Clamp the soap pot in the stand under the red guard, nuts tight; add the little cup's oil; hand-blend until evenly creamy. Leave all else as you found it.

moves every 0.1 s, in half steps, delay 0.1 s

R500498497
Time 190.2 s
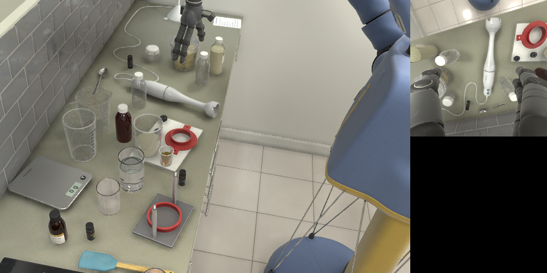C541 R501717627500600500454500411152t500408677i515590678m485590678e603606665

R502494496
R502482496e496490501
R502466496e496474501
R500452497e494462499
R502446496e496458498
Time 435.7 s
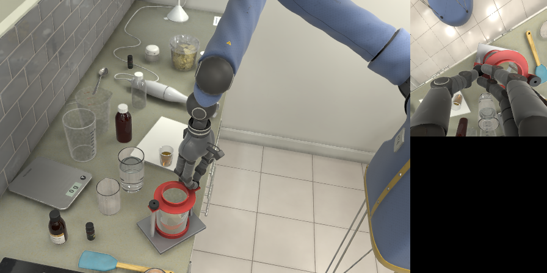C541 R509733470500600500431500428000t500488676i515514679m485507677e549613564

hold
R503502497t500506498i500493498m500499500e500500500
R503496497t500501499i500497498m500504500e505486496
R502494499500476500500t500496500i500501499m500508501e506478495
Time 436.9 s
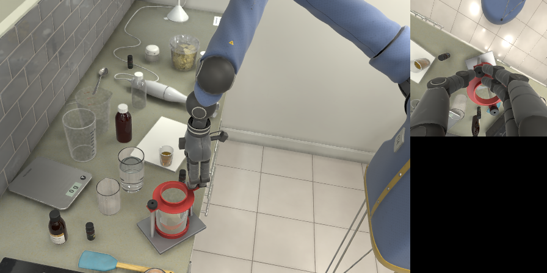C541 R508732470500600500535500406012t500482677i515517678m485517678e552602560

R502498496500400500500
R502498496500398500500e507476487
R502498496500398500500
R499498496500400500500e506474482
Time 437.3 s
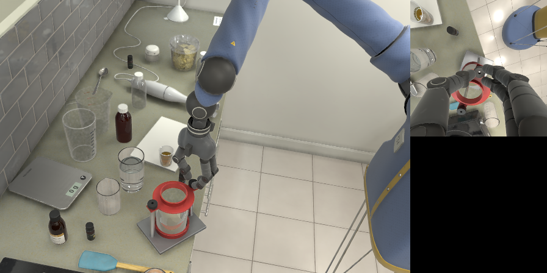C541 R508732470499600500589500454012t500482677i515517678m485517678e554596557

R499496496500400500500
R502496496500400500500
R505498496500400500500e508476481
R503498495500398500500t500503500i500497500m500497500
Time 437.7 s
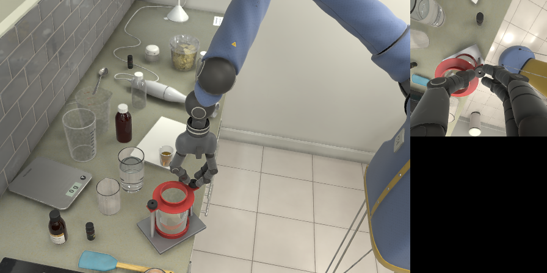C541 R508732469500600500597500526012t500482677i515517678m485517678e555590553

R502498496500398500500t500505500i500495500m500494500e508472478
R502496496498400501500t500505500i500495500
R503498497500400500500t500505500i500500499m500498500e507474477
R503498497500400500500t500505500i500500499m500500499
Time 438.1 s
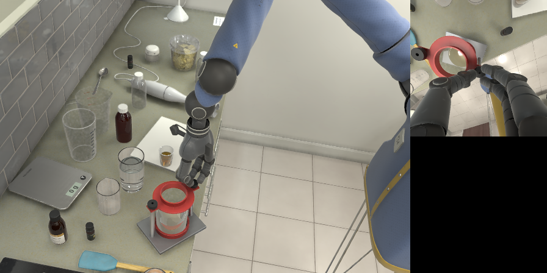C541 R508732469500600499554500584006t500486677i515515679m485514679e557584548

R500500497500424500500t500503500i500498499m500498499
R500506497498464501500t500502499i500495499m500496499e495510504
R499506498498516501500t500504497i500492498m500493498e484540531
R499506498500564500500t500506497i500491497m500491497
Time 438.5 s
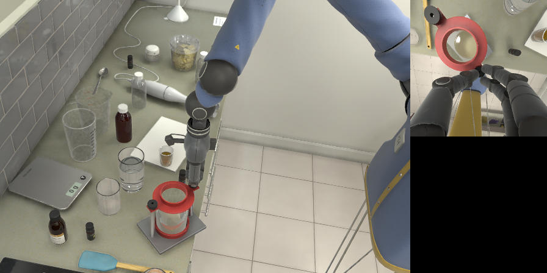C541 R509732469501600499505501600003t500489677i515516679m485514678e558580544

R499506498500592500500
R497506497501602502500
R500506497501604502500
R500506497500604500500e488540523
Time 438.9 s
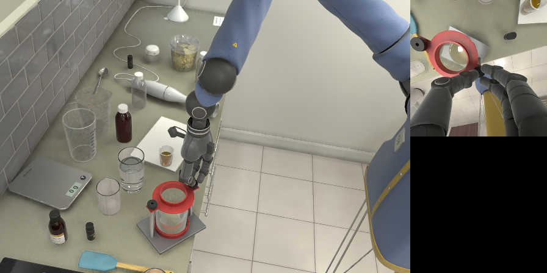C541 R508732469500600499557501582002t500489676i515514678m485513678e555589551

R500506500500604500500
R500506500500606500500
R500506500500596500500e488534517
R503506500502560499500
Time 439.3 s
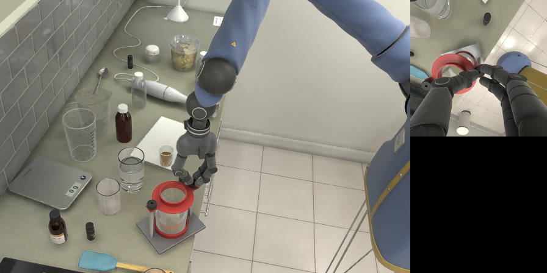C541 R508733469499600499597501523002t500489676i515514678m485513678e554595556

R503506497502524499500
R503506497
hold
R504502499t500505498m500492497
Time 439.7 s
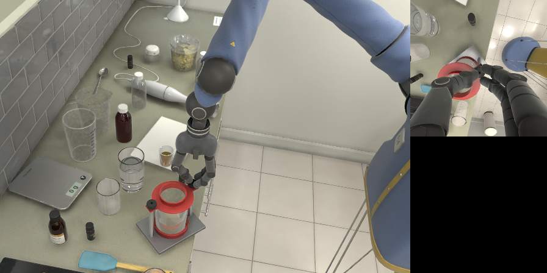C541 R508733469499600500600501497002t500489676i515514678m485513679e553597557

R504492499t500500499i500498498m500497498
R504484499t500491500i500506499m500506499
R502482499t500485501i500511500m500512500
Rt500486501i500512501m500512500
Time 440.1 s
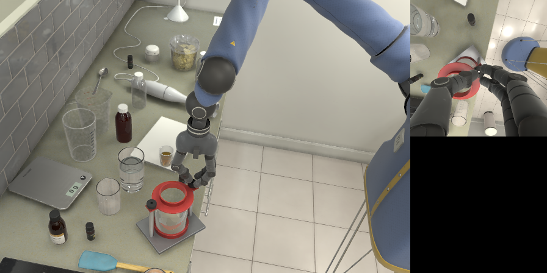C541 R508732470499600500600501497003t500487676i515513677m485513678e554596557

hold
Ri500503500
hold
R503498497
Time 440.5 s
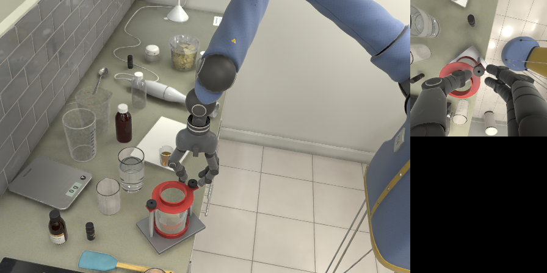C541 R508730470500600500600500496028t500474677i515525678m485525678e554596557

hold
hold
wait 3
R500508497
R497516497
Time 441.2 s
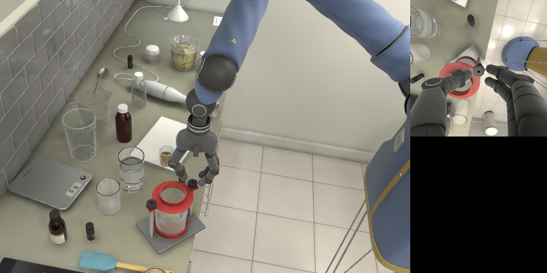C541 R508730470500600500600500496029t500474677i515525678m485525678e554596557

R497522497
R500522497
hold
R503502497
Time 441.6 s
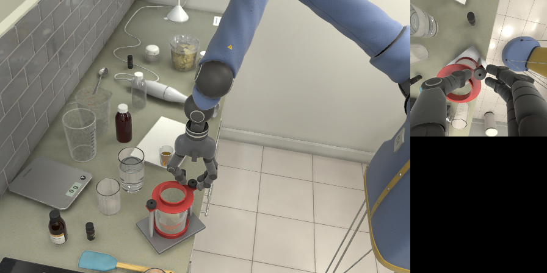C541 R507735470500600500600500496028t500474676i515525678m485525678e552599557

hold
Rt500504500i500496500m500496500
Rt500505500i500495500m500495500
hold
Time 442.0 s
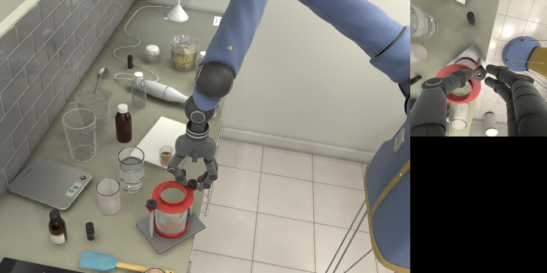C541 R507735470500600500600500496025t500475677i515523678m485524678e552599557

Rt500505500i500495500m500495500
Rt500499500i500495500m500495500
Rt500499500i500499500m500499500
Rt500511496i500492497m500493497
Rt500524490i500485494m500485494
Rt500532484i500478490m500478490
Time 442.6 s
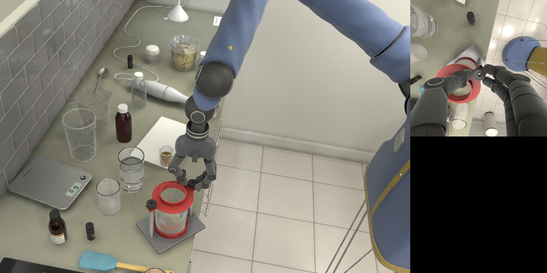C541 R507735470500600500600500496019t500478677i515519678m485519678e552599557

R502500499t500530485
R503504497500502500500i500478491m500478491
R503506497500510500500i500478491m500478491
R503506497500520500500
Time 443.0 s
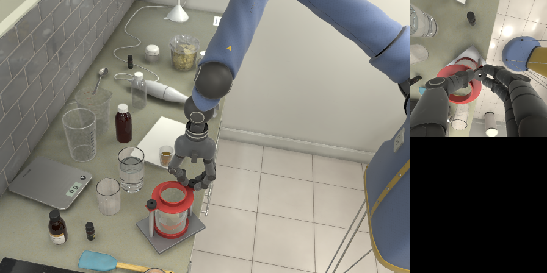C541 R507736470500600500600500496014t500481676i515518677m485518677e552599557

R503506497500526500500
R503506497500530500500e497512505
R502506496500534500500
R502506496501534502500
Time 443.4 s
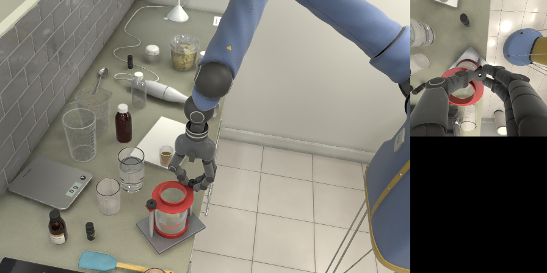C541 R507736470500600499598500479014t500481676i515517677m485518677e551601558

R502506496501526502500
R502506496500518500500
R502506496500514500500
R502506496500514500500
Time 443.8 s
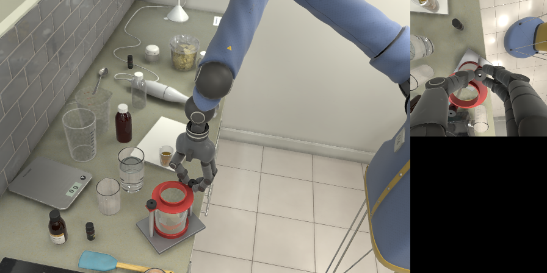C541 R507736470499600500592500462014t500481676i515516677m485518677e551602558

R502506496500514500500
R502506496500514500500
R502506496500514500500
R502506496500514500500
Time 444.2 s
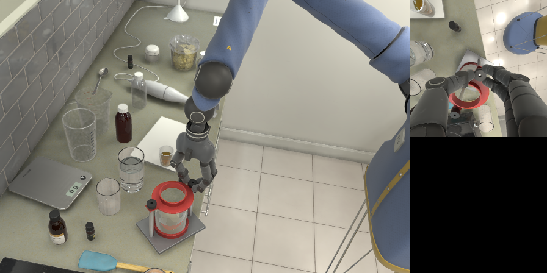C541 R507736470500600500589500455014t500481676i515516677m485518677e551603559

R502506496501514502500
R502506496501514502500t500528486i500481492m500477490
R501506494500514500500
R501506494500514500500
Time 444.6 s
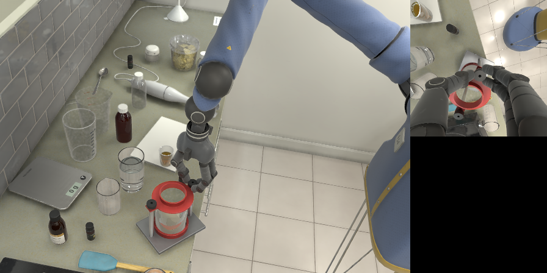C541 R507736470499600500585501448014t500481676i515516677m485519677e551604559

R502504496500514500500
R500504497500514500500e498506501
R500506497500516500500
R500504497501516502500
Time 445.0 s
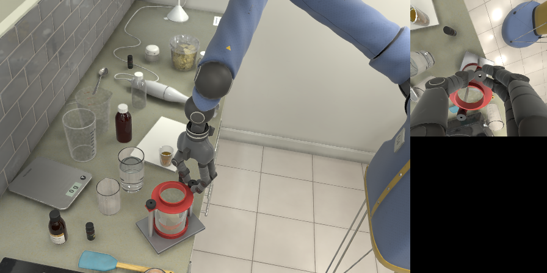C541 R507736470500600500581500441014t500481675i515516677m485519677e551604560

R502504499501514502500
R502504499500514500500
R500504500500516500500m500475490
R500504500501516502500
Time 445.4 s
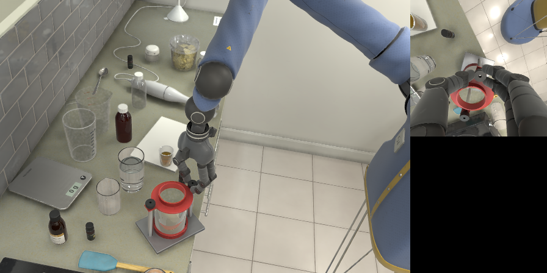C541 R508736470500600500576500435014t500481675i515516677m485520677e551605560

R502504499501514502500
R502504499500514500500
R500504500502514499500
R502498499500498500500
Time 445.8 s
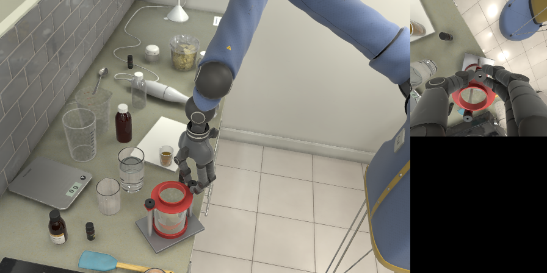C541 R508736470499600499570500429014t500481675i515515677m485520677e550606561

hold
hold
hold
Rt500527487i500482493m500474489
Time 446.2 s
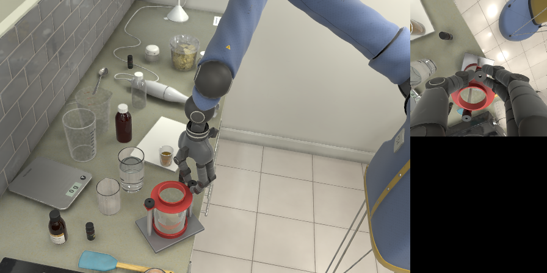C541 R508736470500600499572499430014t500481675i515515677m485520677e551606561

R503498497501504502500
R503500497501512502500
R502504499501520502500
R502504499500528500500
